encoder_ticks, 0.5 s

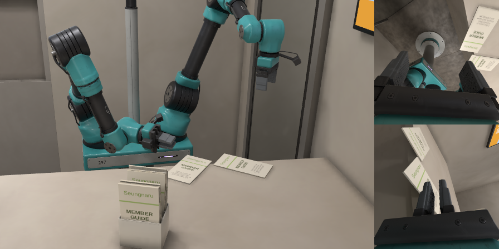R joints -12 42 140 142 73 -89, 445 73 62, 61 79 -5, 23 -12 97, 13. L joints 2 -1 108 -21 75 53, 420 433 259, -2 1 -100, 75 -66 -2, 94. Camera 1820 -218 733, -89 23 -39, 24 97 2
1910,2525,3637,3664,2876,1034,13,2072,2035,3276,1806,2897,2647,94

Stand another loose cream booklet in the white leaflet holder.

1912,2668,3661,3698,3037,777,13,2073,2035,3276,1807,2896,2646,94
